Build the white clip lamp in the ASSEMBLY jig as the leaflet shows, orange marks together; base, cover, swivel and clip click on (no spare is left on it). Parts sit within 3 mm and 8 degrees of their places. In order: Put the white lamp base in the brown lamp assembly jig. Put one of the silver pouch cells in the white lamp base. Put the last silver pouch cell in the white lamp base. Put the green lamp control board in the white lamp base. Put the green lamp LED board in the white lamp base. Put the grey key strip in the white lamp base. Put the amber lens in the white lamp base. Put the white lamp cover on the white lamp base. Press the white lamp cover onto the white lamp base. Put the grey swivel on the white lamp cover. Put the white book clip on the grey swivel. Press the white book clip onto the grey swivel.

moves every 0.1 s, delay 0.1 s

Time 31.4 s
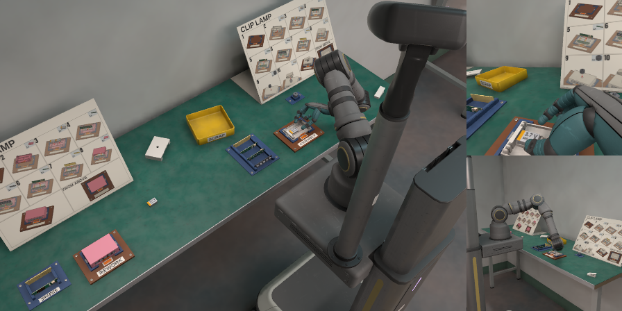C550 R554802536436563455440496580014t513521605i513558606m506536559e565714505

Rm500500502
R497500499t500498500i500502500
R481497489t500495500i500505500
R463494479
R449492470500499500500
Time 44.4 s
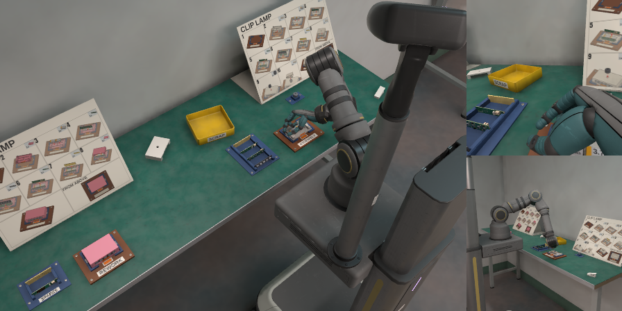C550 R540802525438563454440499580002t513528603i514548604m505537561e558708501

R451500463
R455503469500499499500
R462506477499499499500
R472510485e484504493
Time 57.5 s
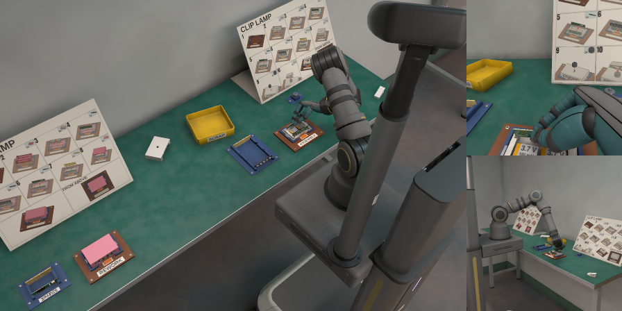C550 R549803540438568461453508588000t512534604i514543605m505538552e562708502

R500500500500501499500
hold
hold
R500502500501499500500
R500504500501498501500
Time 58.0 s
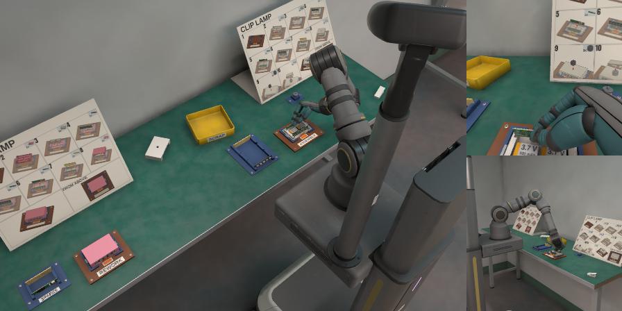C550 R549803540439569462455509589000t513534604i514543605m505538552e561707502

R499505500501498501500
hold
R499503500498499503500
R500505500496500505500
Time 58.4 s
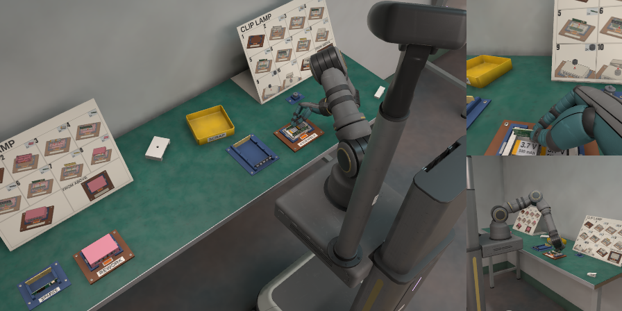C550 R549805540439569461453508588000t513534604i514543605m505538552e561709502

R501505500496500505500
hold
hold
R499501500
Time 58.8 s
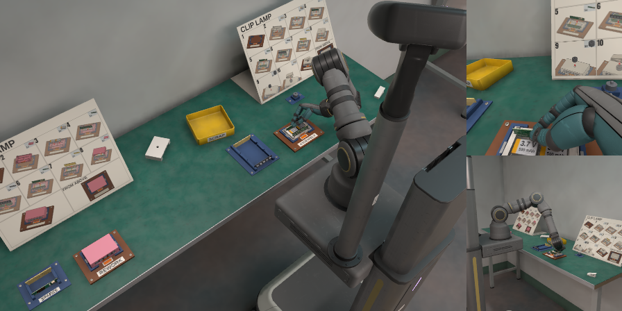C550 R549805540436565459452509587000t513534604i514543605m505538552e563712504

hold
Rt501507497i501492497
Rt500502499i500497499
Rt500499500i500501500
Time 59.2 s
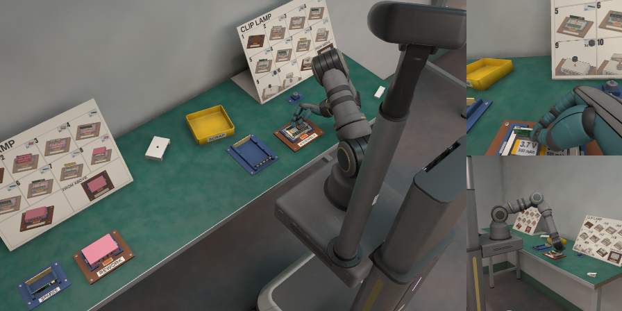C550 R549806540436564458452509587000t513534604i514543605m505538552e563712504

Rt500499500i500501500
Rt500498500i500501499
Rt500496500i500502499
Rt500492501i499506500m500500501
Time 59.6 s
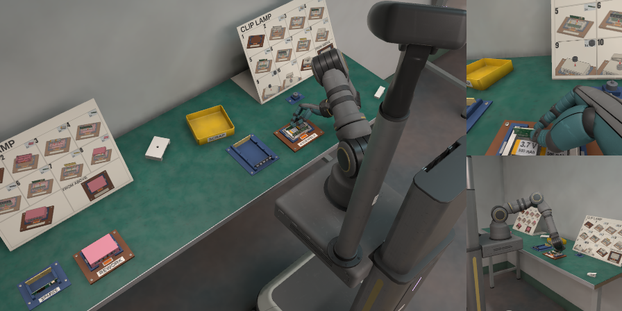C550 R549806540436564458452509587000t513534604i514546606m505538552e563712504

Rt500490501i499508500m500500502
Rt499489501i499506500m500499506
Rt498490500m500499504
R500499500m500499506
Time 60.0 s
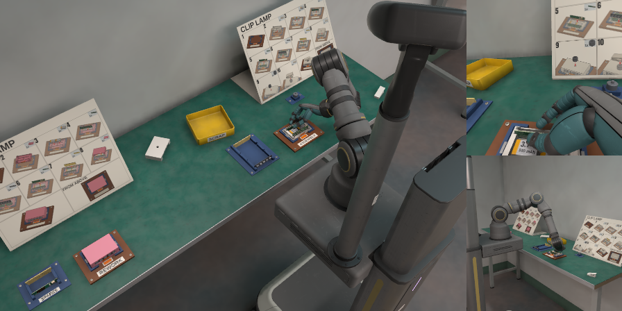C550 R549806540436564458452509587006t514526604i513552605m505537555e563712504

R500495500t498496500m500500504
R501489500i500499500m500500504
R509484503t500504500
R516483505t500506500m500500502
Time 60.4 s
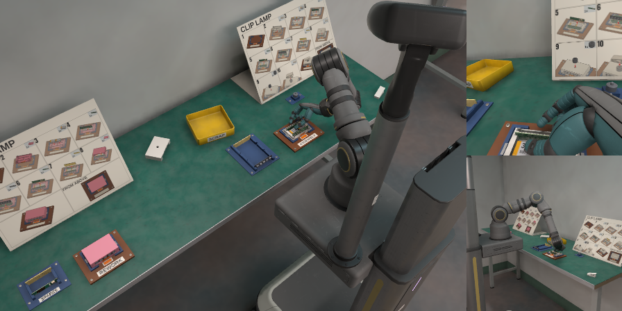C550 R549804540436565459452509587012t512520604i513553605m506536561e563710503

R515487505
Rt500503500
hold
R500500500
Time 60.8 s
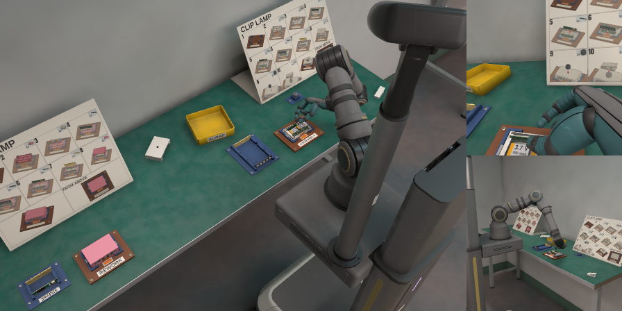C550 R554800541436565459452509587006t512525604i513552605m506536562e565708503

hold
R498500498
R487500484499498499500
R474500468497495498500e479487488
R464500456497494497500
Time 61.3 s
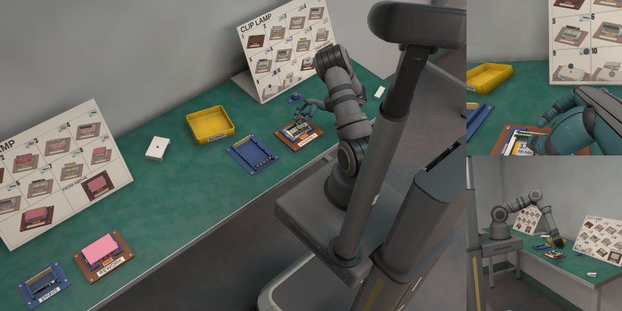C550 R551800538437565457451509587006t512526604i513552605m506536562e564707503

R462500453496493497500
R462500452497493497500
R463500452496493497500
R462500452497493496500
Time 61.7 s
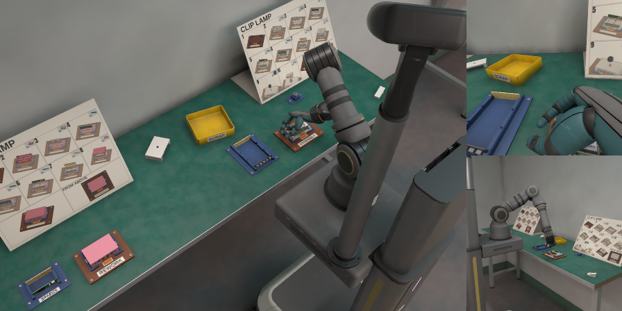C550 R538800520443565450445515582006t512526604i513552605m506536562e555701496

R463500455497494496500e479485477
R466504463497495497500
R470508472498496499500
R478512483
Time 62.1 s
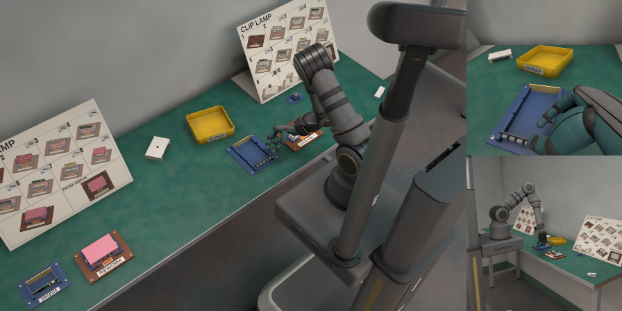C550 R526801505450566444440520578006t512526604i513552605m506536562e548695488

R486514489
R492514493
R495513494
R497508496
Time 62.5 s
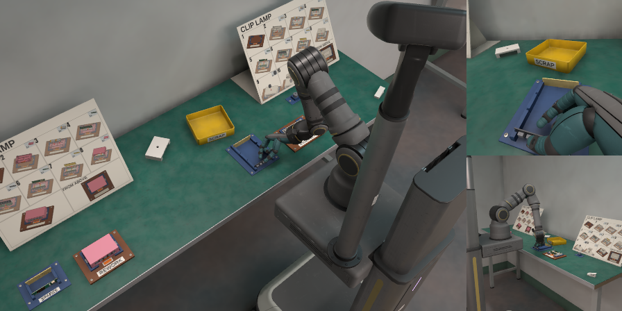C550 R521806500450565443439520576006t512526604i513552605m506536562e545698488

hold
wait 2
Rt500504500i500496500
hold
Rt500504500i500496500
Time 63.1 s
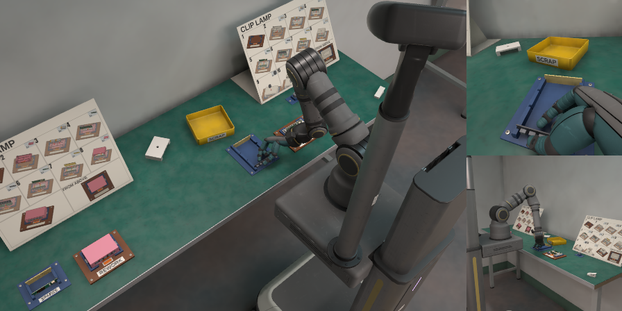C550 R520807499450565443439520577005t513526604i513552605m506536562e544699488

Rt500504500i500496500
Rt500504500i500496500
Rt500504500i501495500
Rt500504500i501495500
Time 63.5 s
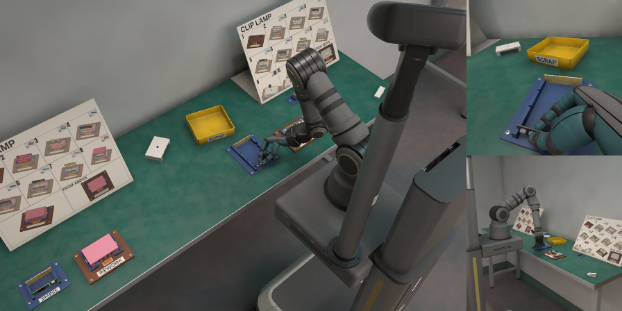C550 R520807499450565443439520577000t513531604i513547605m506536562e544699488

Rt500502499i500498499
Rt501505498i501495498m500500498
Rm500500497
Rt500506498i501493498
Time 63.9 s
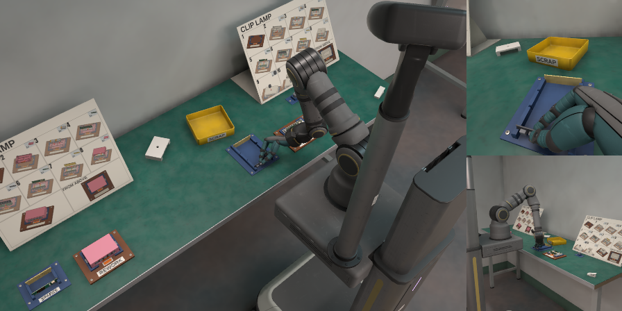C550 R520807499450565443439520577000t513533604i514545605m506536562e544699488

Rt500505499i501495498m500500497
Rm500500497
hold
Rm500500498
hold
R500494500
R500485500
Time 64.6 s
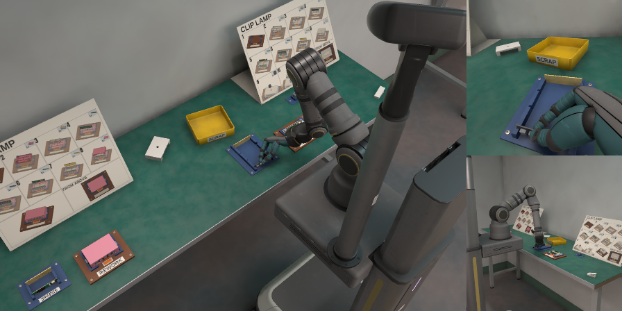C550 R520807499450565443439520577000t513534604i514545605m506536557e544699488

R505476505
R516472515499501499500
R529477526499502499500
R540486536499503498500e515500509
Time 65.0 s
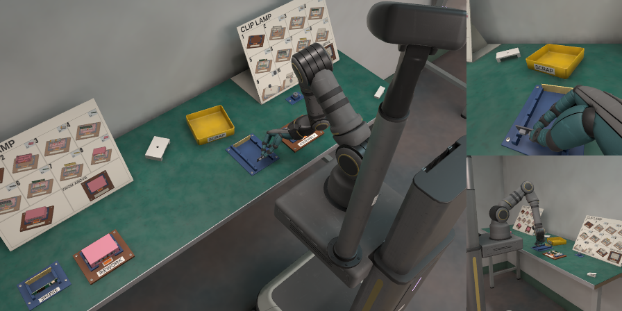C550 R523799502450566443440521577000t513534604i514545605m506536556e547693486

R546495542499503498500
R548499544499503498500
R549500544499503498500
R549499543
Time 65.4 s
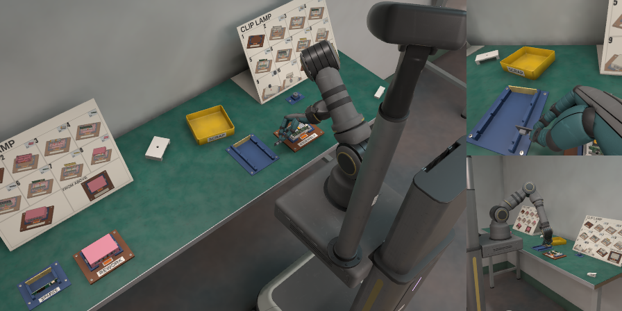C550 R539797517450566444443523579000t513534604i514545605m506536556e552695490

R544503539499502498500
R533511530499502499500
R520514519
R509510509t501506498i501493498m500501499
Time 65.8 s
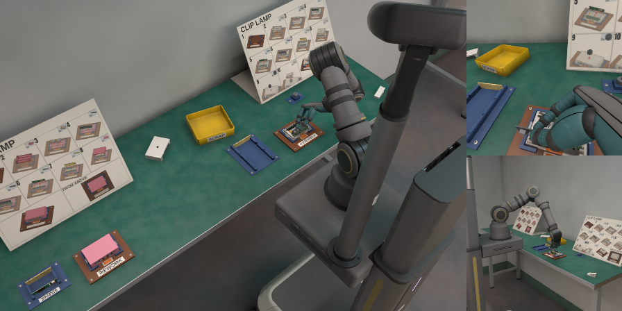C550 R553798529450566444445525580000t513534604i514545605m506536556e560702499

Rt501507498i501492498m500501498
Rt500504499i500495499
Rm499500500
Rm500500501
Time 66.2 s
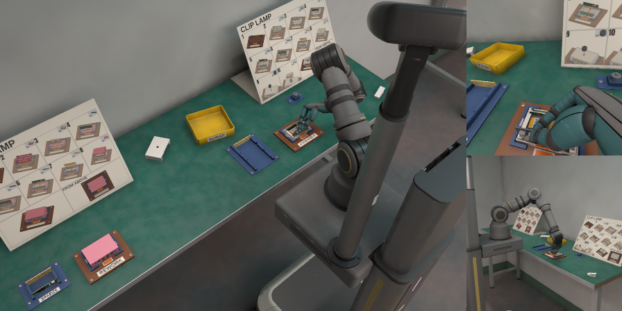C550 R555800532449566445446525580000t513533605i514544606m506537555e561705501

R500501500501501497500t501505498
R500503499502504493500
R500503499502504492500
hold
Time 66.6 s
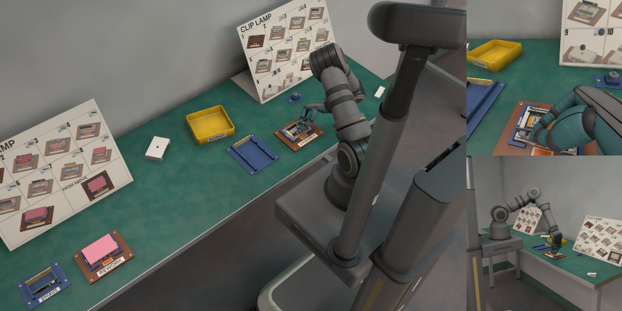C550 R555801532450568446448526581000t513533604i514544606m506537556e560704500

hold
hold
R499503500501500501500
R499505500502500502500
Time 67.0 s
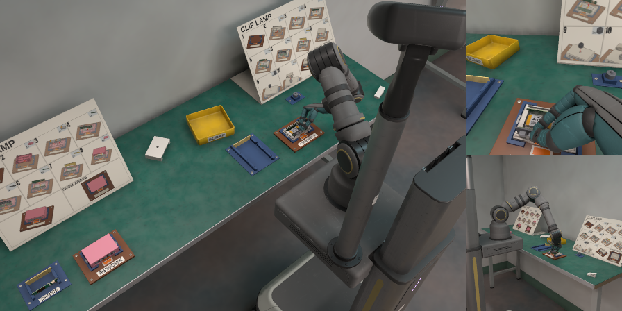C550 R555802532452571448451527583000t513533604i514544606m506537556e559703499

R499505500
R499503500500499501500
R500502500498499503500
R501502501496500506500
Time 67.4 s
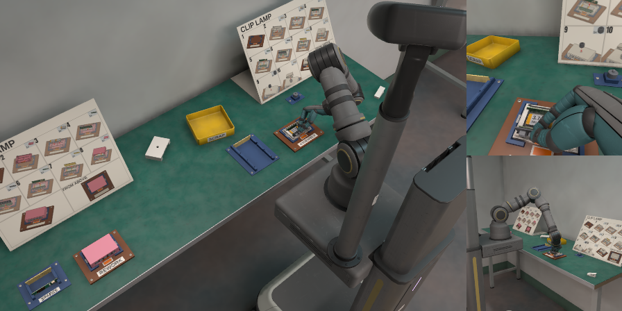C550 R555803531451571449450525583000t513533604i514544606m506537556e559704500

hold
R500500501498500503500
R500500500
hold
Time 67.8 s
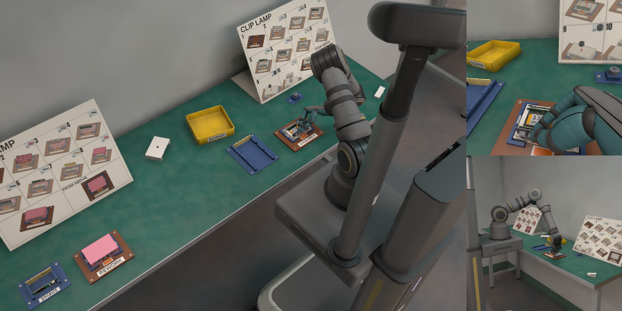C550 R555803532447566446448525582000t513533604i514544606m506537556e561707501

R500500500
Rt501504499i501497499
Rt500501500i500499500
Rt500499500i500501500
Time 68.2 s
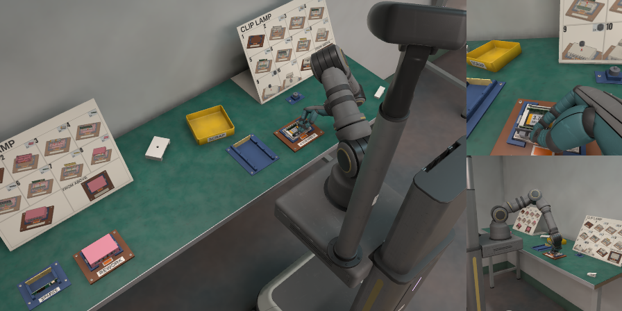C550 R555804532447566446448525582000t513533604i514544606m506537556e561707501

Rt500499500
Rt500498500i499503500
Rt500498500i499504500
Rt500495500i498510500m500500501
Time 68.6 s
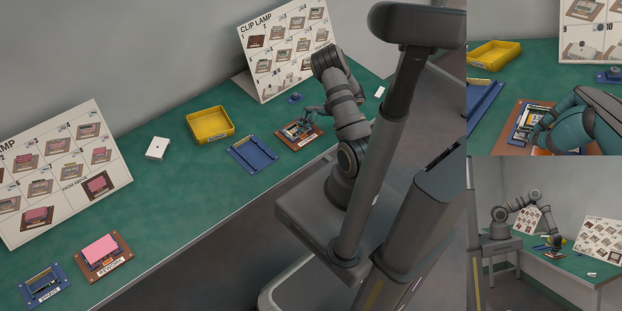C550 R555803532447566446448525582000t512530605i514543605m506537556e561707501

Rt500494499i498514499m500499504
Rt500496500i498514498
Rt500499500i499513498m500500504
R500499500i499505500m500500503
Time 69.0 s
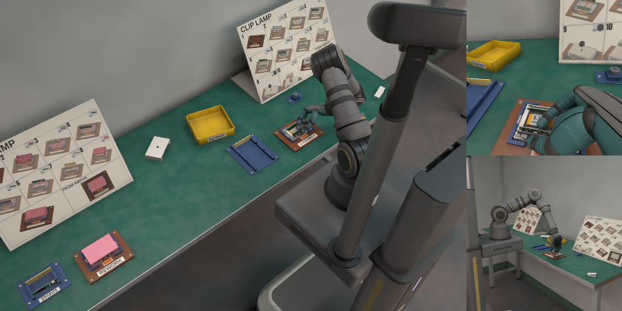C550 R555803532447566446448525582008t512525604i513554604m506537559e561707501

R500494500i500498501
R501489500i500495502
R507484505
R514482509e503495498
